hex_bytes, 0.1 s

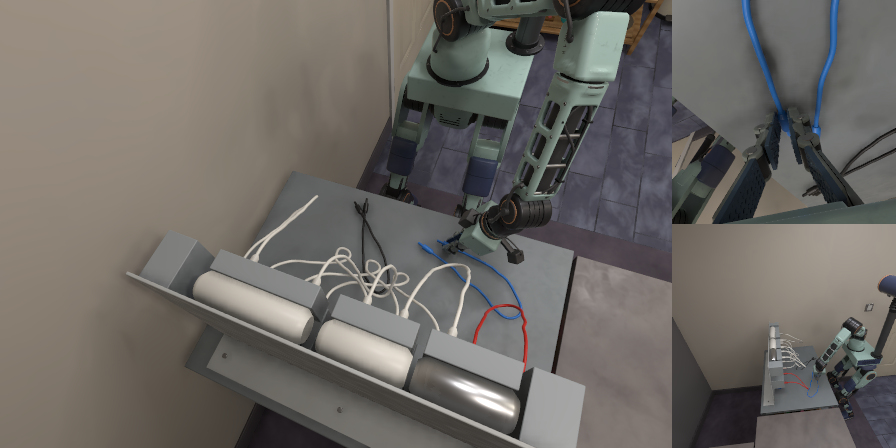R 160 925 422, -32 92 21, -55 0 -84, 12. Base. Camera 948, -12 87 47, 99 14 0

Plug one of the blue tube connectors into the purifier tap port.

7E07FA742800800800FF2800800800
